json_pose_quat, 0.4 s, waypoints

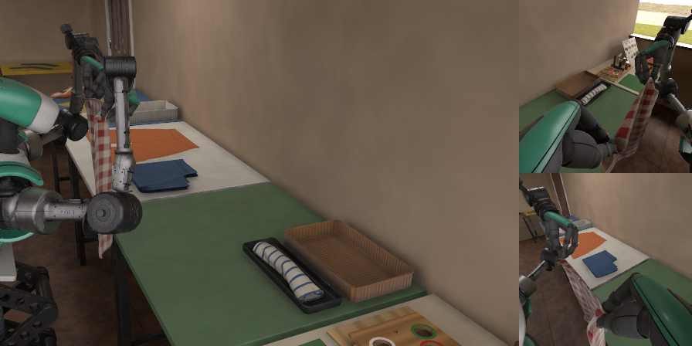R 338 -144 448, -41 50 -76, 78 63 0, 0, tips 14 43 125, 20 54 127, 4 52 127, -12 47 122, -28 49 109. L 342 88 450, -41 -50 -76, -78 63 0, 0, tips 14 -43 124, 17 -51 126, 2 -48 126, -13 -47 121, -28 -49 109. Base. Camera 68 -1526 768, 44 83 -33, 89 -46 3
{"right": {"position": [0.338, -0.144, 0.448], "rotation": [0.311, -0.404, -0.847, -0.147], "gripper": 0.000, "thumb": [0.014, 0.043, 0.125], "index": [0.020, 0.054, 0.127], "middle": [0.004, 0.052, 0.127], "ring": [-0.012, 0.047, 0.122], "little": [-0.028, 0.049, 0.109]}, "left": {"position": [0.342, 0.088, 0.450], "rotation": [0.311, 0.405, -0.847, 0.148], "gripper": 0.000, "thumb": [0.014, -0.043, 0.124], "index": [0.017, -0.051, 0.126], "middle": [0.002, -0.048, 0.126], "ring": [-0.013, -0.047, 0.121], "little": [-0.028, -0.049, 0.109]}, "base": [0.000, 0.000, 0.000]}

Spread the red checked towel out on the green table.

{"right": {"position": [0.339, -0.143, 0.447], "rotation": [0.311, -0.405, -0.847, -0.147], "thumb": [0.019, 0.073, 0.112], "index": [0.020, 0.033, 0.118], "middle": [0.005, 0.042, 0.121], "ring": [-0.012, 0.048, 0.122], "little": [-0.028, 0.050, 0.109]}, "left": {"rotation": [0.310, 0.408, -0.847, 0.145], "thumb": [0.018, -0.069, 0.112], "index": [0.020, -0.035, 0.119], "middle": [0.005, -0.039, 0.121], "ring": [-0.013, -0.048, 0.122]}, "base": [0.000, -0.001, 0.000]}
